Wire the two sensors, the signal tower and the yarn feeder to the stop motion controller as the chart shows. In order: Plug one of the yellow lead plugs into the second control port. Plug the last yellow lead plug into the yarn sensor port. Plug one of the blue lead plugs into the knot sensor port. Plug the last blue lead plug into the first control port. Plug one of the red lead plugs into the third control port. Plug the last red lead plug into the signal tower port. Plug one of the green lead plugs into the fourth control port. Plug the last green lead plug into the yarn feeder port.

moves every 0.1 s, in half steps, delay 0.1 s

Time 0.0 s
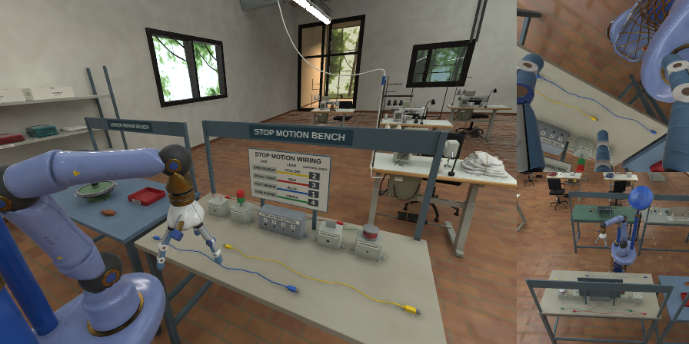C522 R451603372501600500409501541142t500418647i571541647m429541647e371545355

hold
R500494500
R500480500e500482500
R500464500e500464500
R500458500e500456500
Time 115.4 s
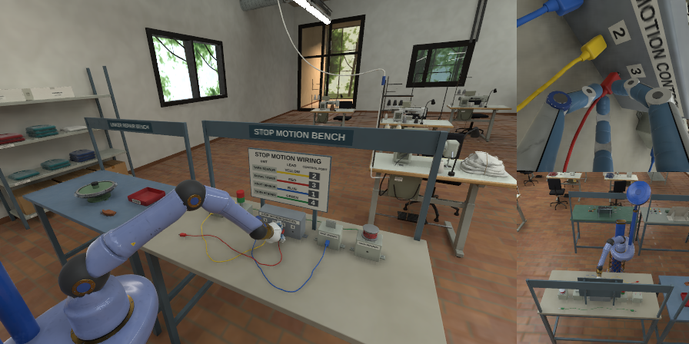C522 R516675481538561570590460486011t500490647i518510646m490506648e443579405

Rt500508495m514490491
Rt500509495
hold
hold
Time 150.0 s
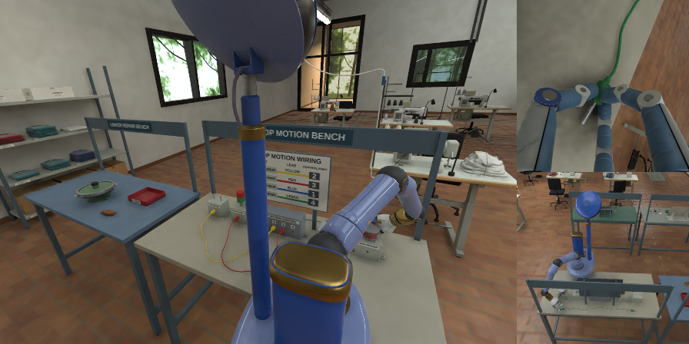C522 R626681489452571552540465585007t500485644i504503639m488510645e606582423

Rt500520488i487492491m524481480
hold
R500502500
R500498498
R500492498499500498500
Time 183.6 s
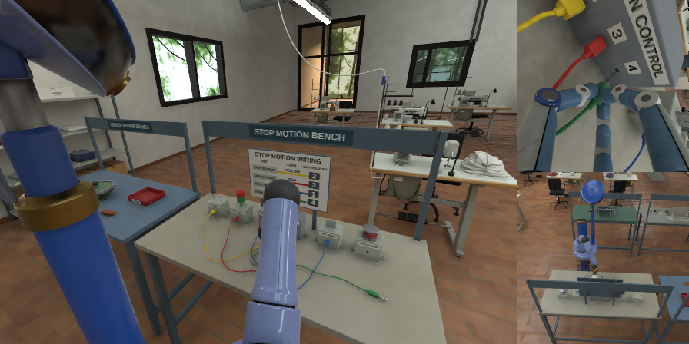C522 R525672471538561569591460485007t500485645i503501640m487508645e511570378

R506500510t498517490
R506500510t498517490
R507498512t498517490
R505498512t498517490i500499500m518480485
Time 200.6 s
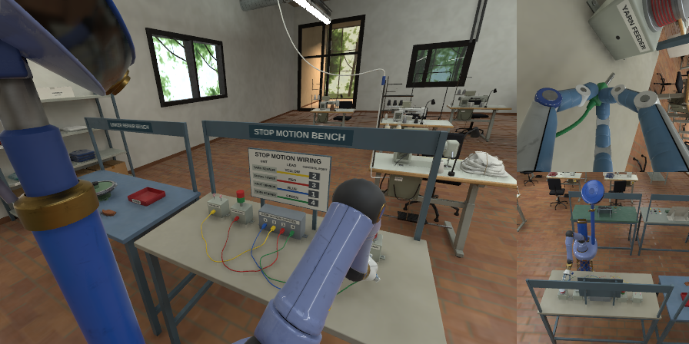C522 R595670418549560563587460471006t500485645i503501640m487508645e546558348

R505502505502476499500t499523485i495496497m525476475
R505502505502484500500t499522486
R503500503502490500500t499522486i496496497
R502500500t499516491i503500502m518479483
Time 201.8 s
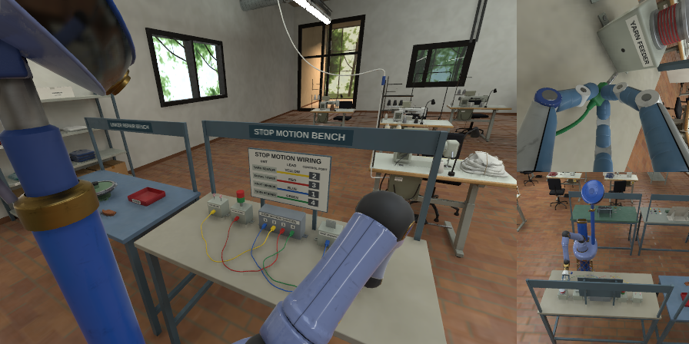C522 R596671420538559571590460486009t500485644i507502643m487508645e555562340

R507504531495500503500t498517490
R508504533496500501500t498517490
R508504533496500501500t498517490
R506502526t498517490
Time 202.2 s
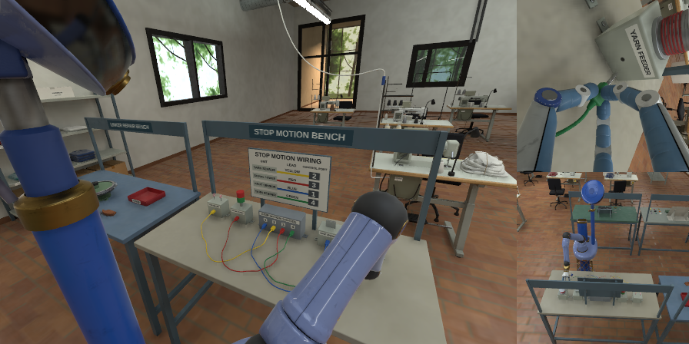C522 R597672427537561570591460487009t500485644i506502643m487508645e554564343

R504500517498500501500t498517490
Rt498517490
Rt498517490
R500500500t498517490
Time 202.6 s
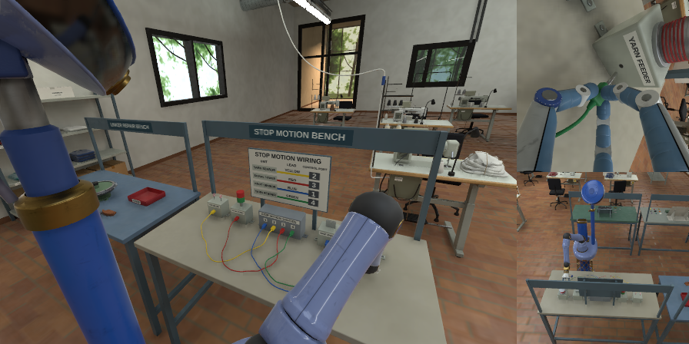C522 R598672430536563569591461488009t500485644i506502643m487508645e554565346

Rt498517490
Rt498517490i498500499
R501500502t498517490
R502500507t498517490
R505500512498502500500t498517490
R507500514498502501500t498517490
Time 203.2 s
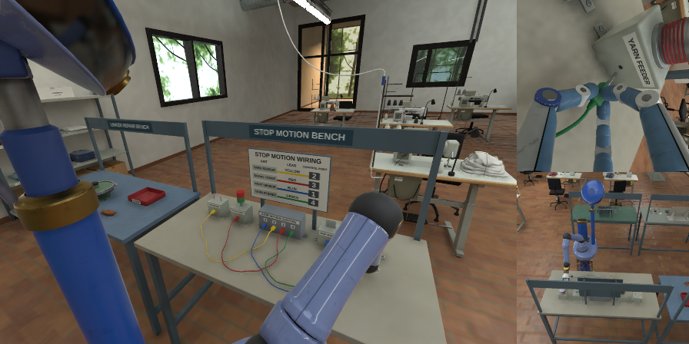C522 R598672431537563569591461487008t500485644i506502642m487508645e554566346

R505500512t498517490
R506500510t498517490
R506500510t498517491
R506500510t498517491
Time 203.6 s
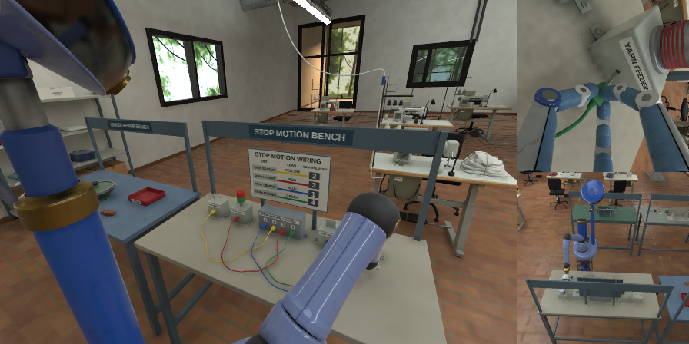C522 R599673434537564568591461487008t500485644i506502642m487508645e554567348

R505500512t498517491i498499499
R505500512t498517490
R507500512t499514493i497499497m514483488
R507500514t499515492i495498496m516482487
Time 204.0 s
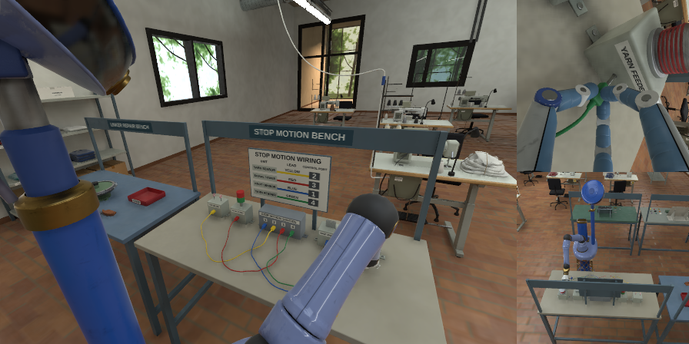C522 R601673436537564568591461487008t500485645i505502642m487508645e554568349

R505500514t499516492i494497496m517481486
R507500514t499517490i494496496m519481484
R509500515t499520489i492495495m522480482
R507502512t499522487i490494493m524479479
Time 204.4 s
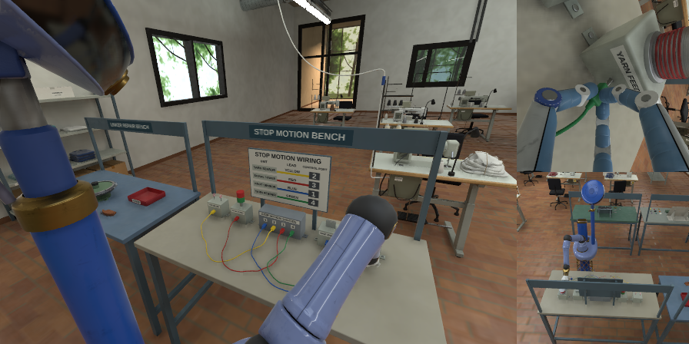C522 R602673438537564568591461487007t500485645i504501640m486507645e554569350

Rt499523486i489493492m526478478
Rt499523486
Rt498523485
R502500507t498523485m526479477
Rt499518490i492495495m521485485
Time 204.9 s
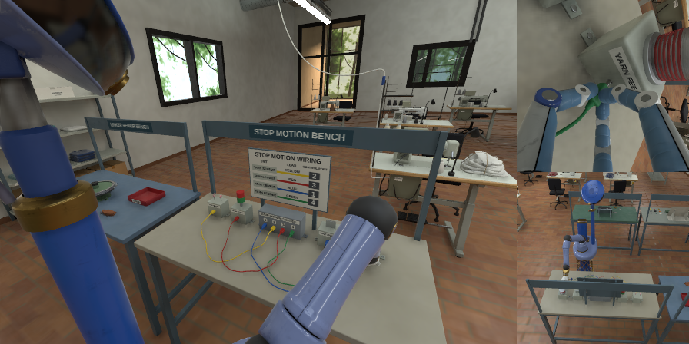C522 R602673439537564568591461487007t500485645i503501640m486507645e555570351

Rt500506497i497498498m507494496
R501502504t500499500i501500500m499500500
Rt500498500m499500500
R500502502t500498500i503501500m499500500
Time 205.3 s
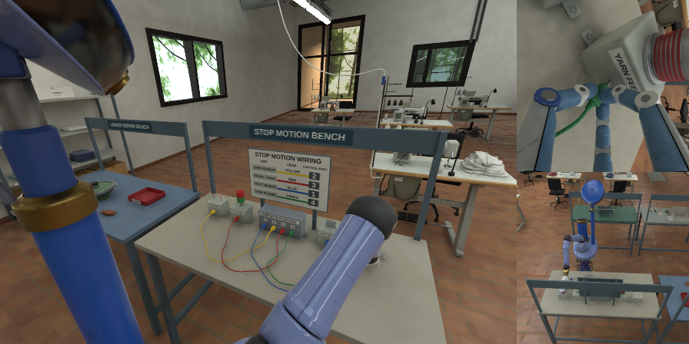C522 R602673439537564568591461487008t500484645i503501640m485508645e555570351

hold
R499500496t500499500
R495500488t500501500m500499499
R489500479502500499500t500501500
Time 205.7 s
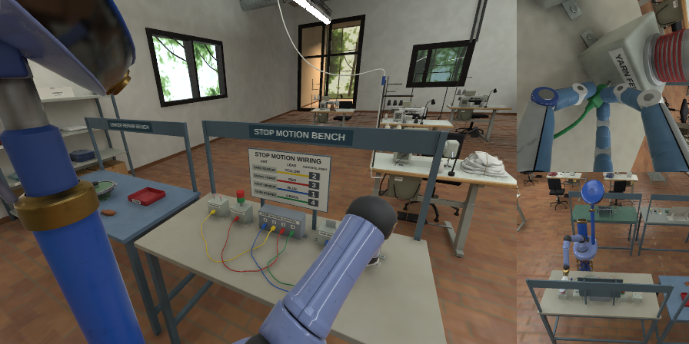C522 R602673439537564568591461487012t500482645i506502640m484510646e555570351

R488504474505498497500
R490506475504498499500m500498499
R493504486t500498501i506504504m499500501
R497500495t500497501i509506504m498501501
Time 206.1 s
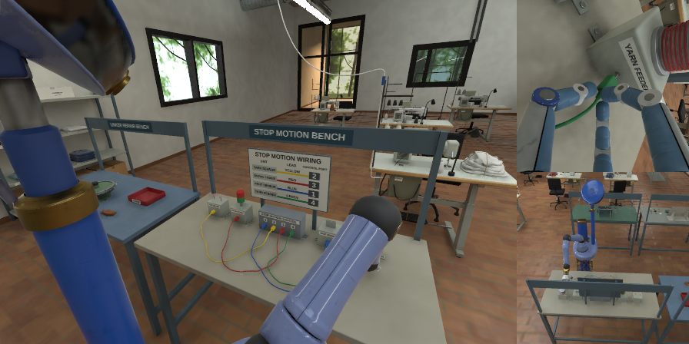C522 R600674434537562569591461487012t500483645i506503640m484509645e556569348

Rt500497501i510506505m498502501
R500500500t500498501i507505504m499502501
Rt500508501m507497501
Rt500509502i502502501
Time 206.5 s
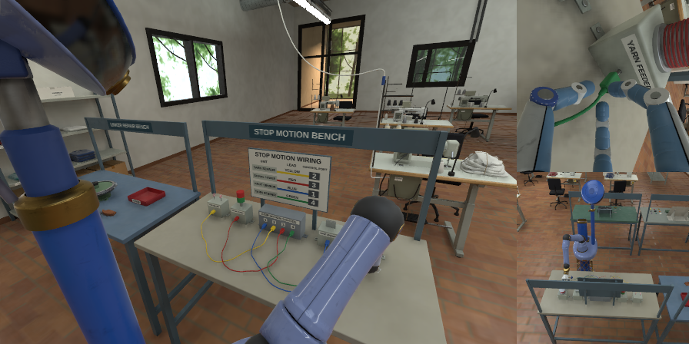C522 R600674433537562570591461487023t500480646i515509645m482510646e556568347

Rt500510500
Rt500506500m507496500
Rt500504499
Rt500504499
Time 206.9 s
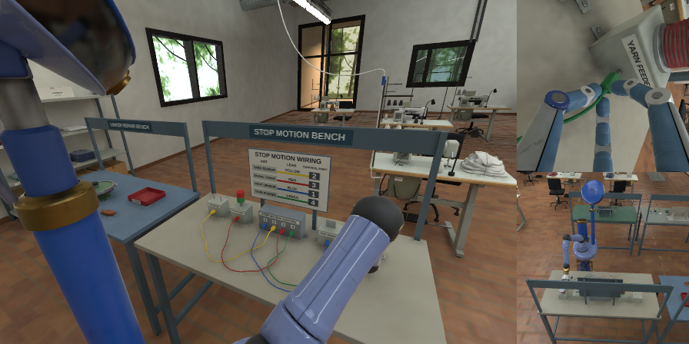C522 R600674433537562570591461487013t500490647i517510646m489506647e556568347

Rt500506498m506497498
Rt500507497m508495497
Rt500508496m510494495
Rt500509495m512492493
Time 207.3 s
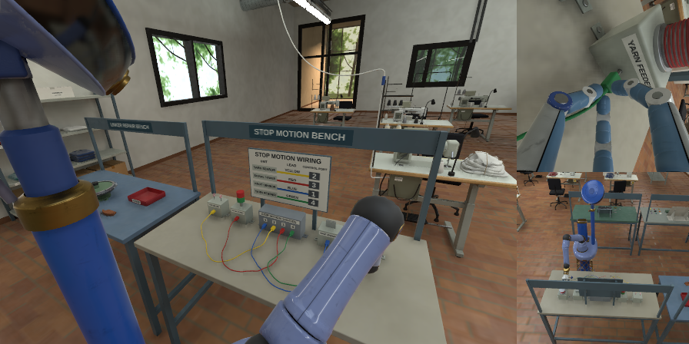C522 R600674433537562570591461487010t500491647i517510646m491506648e556568347

Rt500509494m512491492
Rt500509494m512490492
hold
hold
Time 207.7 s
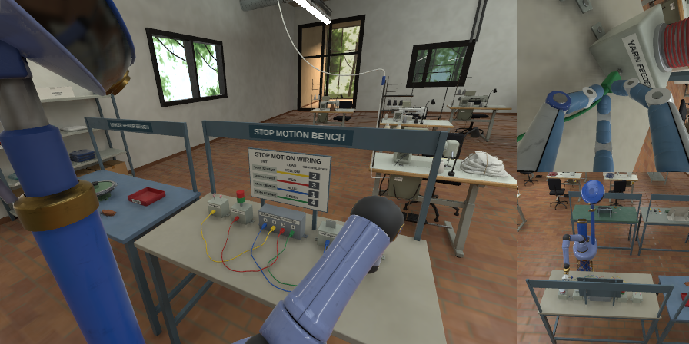C522 R600674433536562570591461487009t500492646i517510646m493506647e556568347

hold
R501500502
R505502505
R506504508
R507502512
R509500515
R510498517t500501502m501497499
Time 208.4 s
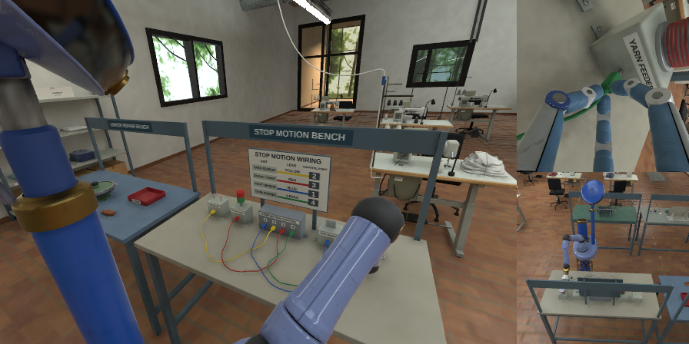C522 R600675434536562569591461487009t500492646i517510646m493506647e556569348

R510500519m501496498
R511500521t500503502m503495498
R510500519t500507499m506495497
R511500521t500509496m509495496
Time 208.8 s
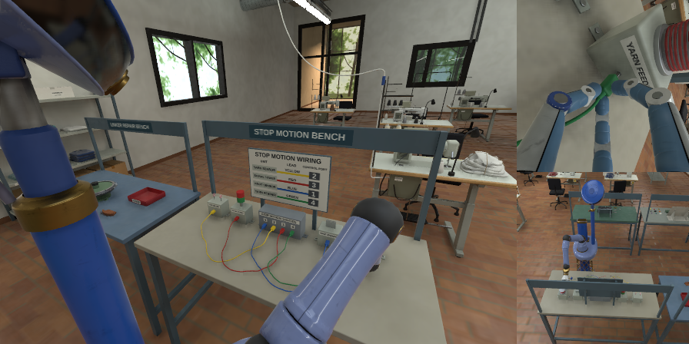C522 R601675435536562569591461487012t500489649i517510646m490504647e556570348

R511502521t500512492m511495495
R510500517
R511498515t500502498m503498499
Rt500503497m505497498
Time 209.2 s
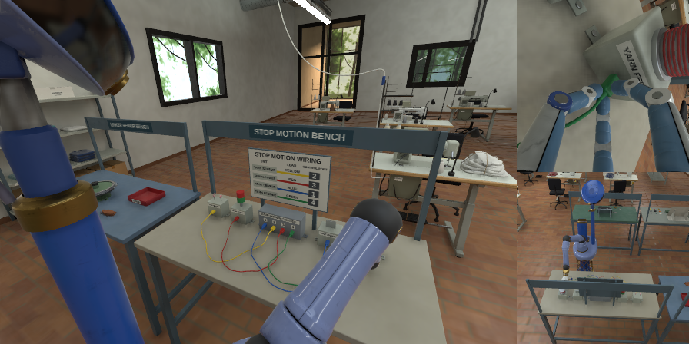C522 R602675437536562569591461487011t500491647i517510646m491505647e557571349

R509498515t500505497m507497498
Rt500509496m510498497
R507498514t500512495m512499496
Rt500516494m514500496
hold
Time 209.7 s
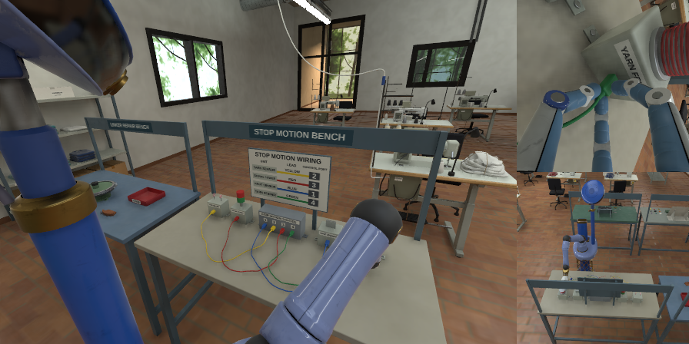C522 R602675437536563569591461487012t500489647i517510646m491503647e557571349

hold
hold
R509498515t500493499i496498501m495503499
R508498510t500485498i501500501m489507498
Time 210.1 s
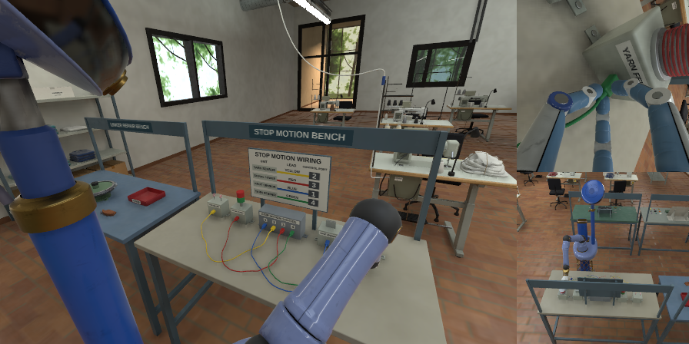C522 R602675437536563569591461487011t500491648i517510646m491505648e556571349

R503498503t500484497m487508497
R496498493t500486498m489509498
R489490479t500497500m496503500
R486480472t500503502m501500502
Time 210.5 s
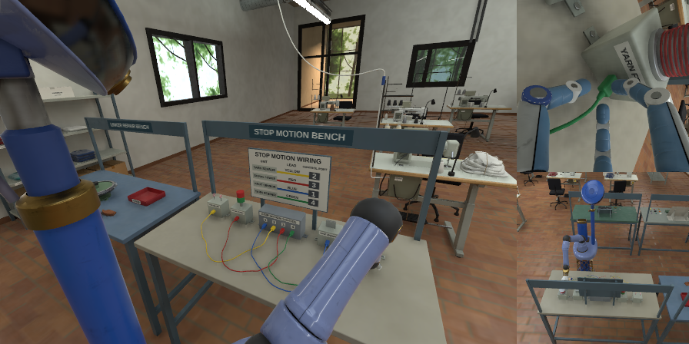C522 R602674437537562570591461487032t500474645i518510647m479512645e556571349

R483468467m503498502
R482458467
R484462471
R488476481t500501500
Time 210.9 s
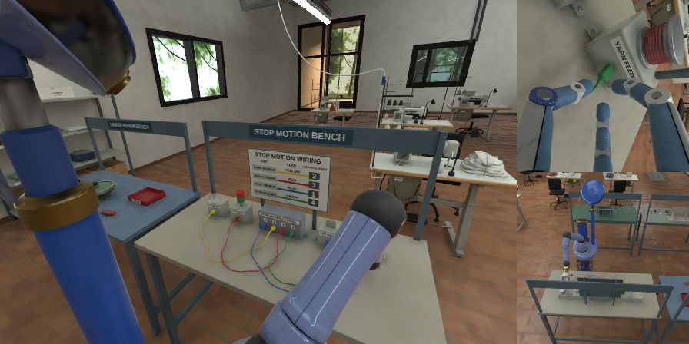C522 R598667430537562570591461487027t500478647i518510647m481511647e554563344

R496488491
hold
hold
hold
R495494495t500495500i505503500m496502500
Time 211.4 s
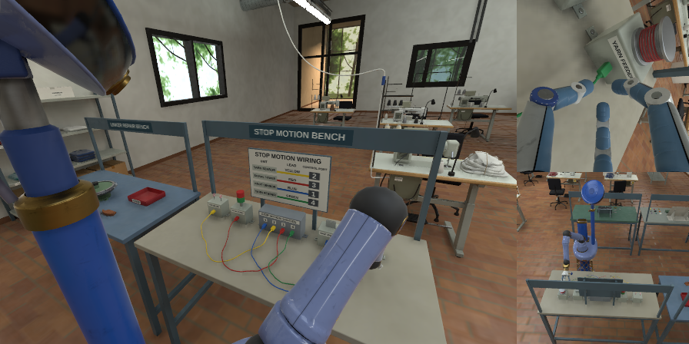C522 R597664428537562570591461487027t500479647i518510647m481511647e552560341

R493484486t500489500i509506500m491505500
R487472476t500485500i514508500m487508500
R482460467t500488500m489506500
R476452457
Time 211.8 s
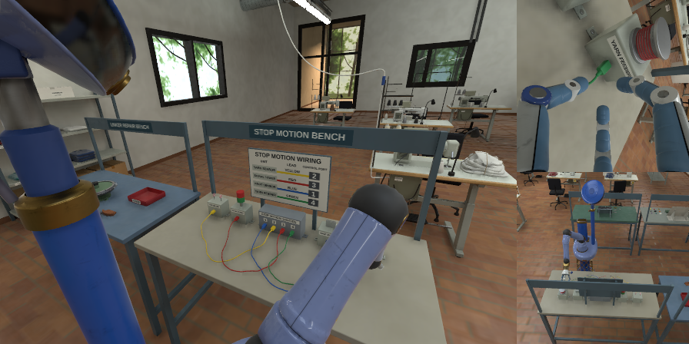C522 R596661425537562570591461487045t500469647i526515647m474515647e550557338

R475446452
R473444450500500500500
R475446451
R476450455e451460455
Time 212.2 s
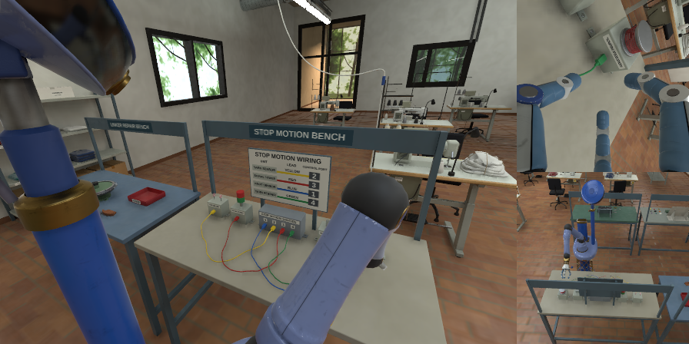C522 R590650415537561570591460487059t500462647i533519647m467519647e542546328

R481456462
R486468474
R490480483
R496492493
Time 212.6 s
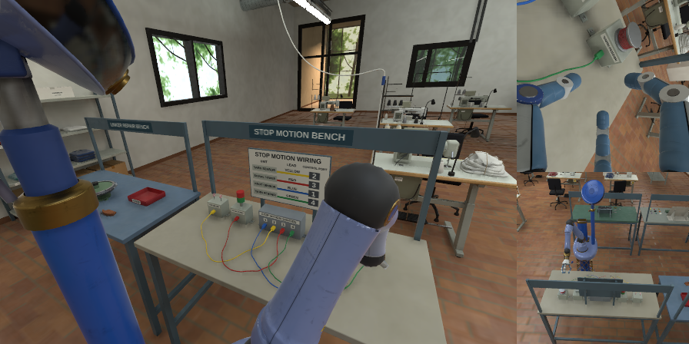C522 R586640407537561570591460487059t500462647i533519647m467519647e533539320

hold
hold
R500500500
hold
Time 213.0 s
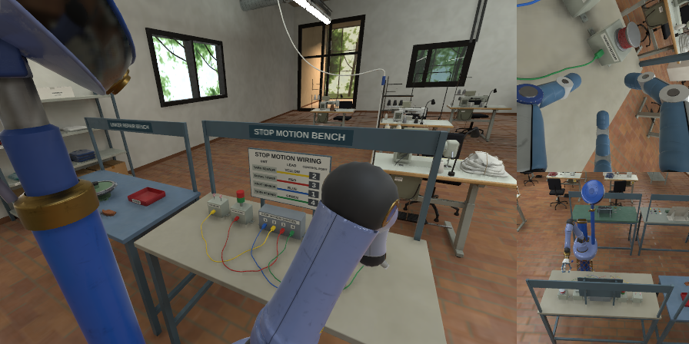C522 R586639406537562570591461487059t500462647i533519647m467519647e532539318

hold
hold
hold
hold
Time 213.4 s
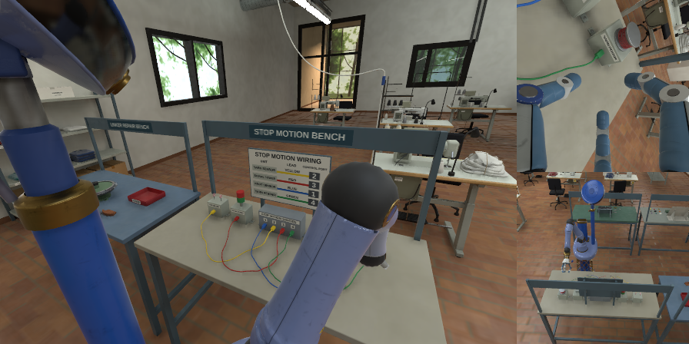C522 R585639406537562570591461487059t500462647i533519647m467519647e532539318

hold
hold
hold
hold
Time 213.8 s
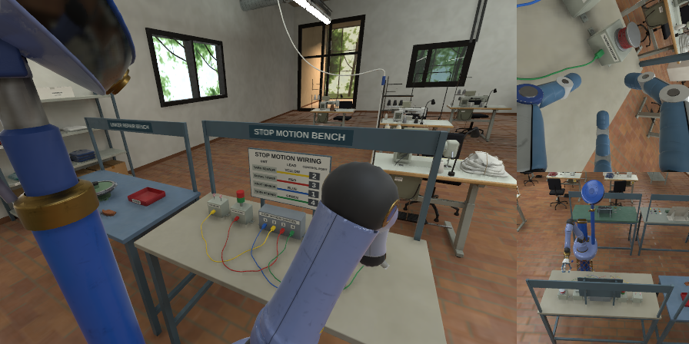C522 R585639406537562570591461487059t500462647i533519647m467519647e532539318

done
